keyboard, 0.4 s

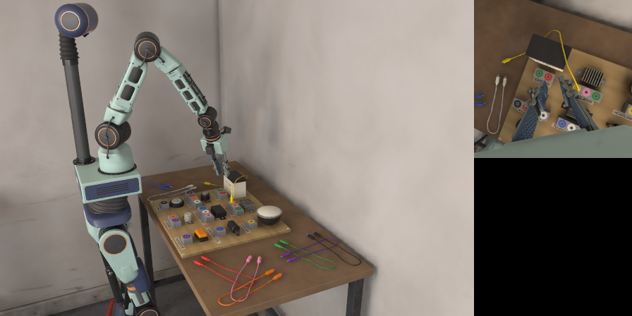R -72 719 1778, 18 94 30, 87 0 -50, 29. Base. Camera 873, 0 35 94, 100 1 0

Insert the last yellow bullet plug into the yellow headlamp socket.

> a16 r2 w41 k7 e14 j5
